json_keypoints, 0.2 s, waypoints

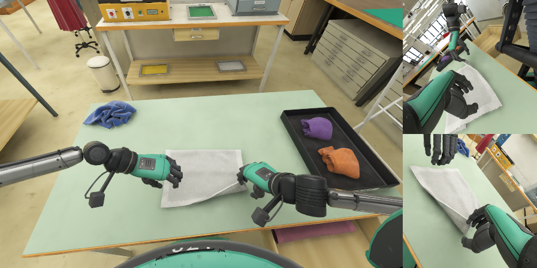R 278 -176 862, 2 -3 -100, 91 41 1, 33, tips 15 23 124, 21 71 125, 4 71 125, -12 71 121, -27 73 109. L 308 75 875, 0 -17 -99, 5 98 -17, 33, tips 15 -23 124, 21 -71 125, 4 -71 125, -13 -71 121, -28 -73 109. Base. Head -6 49. Camera 98 -8 1378, 62 -7 -78, -10 -99 0
{"right": {"points": [276.0, -172.8, 982.3, 254.0, -187.0, 862.3, 302.4, -165.0, 862.6], "thumb": [14.9, 22.7, 124.3], "index": [20.9, 70.8, 125.4], "middle": [3.9, 71.0, 125.4], "ring": [-12.5, 70.9, 121.2], "little": [-27.4, 73.3, 109.4]}, "left": {"points": [308.0, 95.3, 993.1, 309.2, 101.1, 870.4, 306.4, 48.8, 879.4], "thumb": [14.9, -22.7, 124.3], "index": [20.7, -70.6, 125.4], "middle": [3.9, -71.1, 125.2], "ring": [-12.7, -71.3, 121.4], "little": [-27.6, -73.4, 109.3]}, "base": [0.0, 0.0, 0.000], "head": [-0.101, 0.850]}

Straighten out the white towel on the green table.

{"right": {"points": [291.0, -172.3, 986.4, 264.9, -187.1, 867.3, 313.6, -166.3, 865.8], "thumb": [14.8, 22.8, 124.3], "index": [20.8, 71.0, 125.5], "middle": [4.0, 70.5, 125.3], "little": [-27.7, 73.1, 109.1]}, "left": {"points": [323.3, 96.9, 995.9, 324.5, 98.7, 872.9, 328.9, 46.4, 883.9], "thumb": [15.0, -22.3, 124.5], "middle": [4.0, -71.3, 125.3], "ring": [-12.7, -71.4, 121.3], "little": [-27.1, -73.6, 109.6]}, "head": [-0.101, 0.851]}
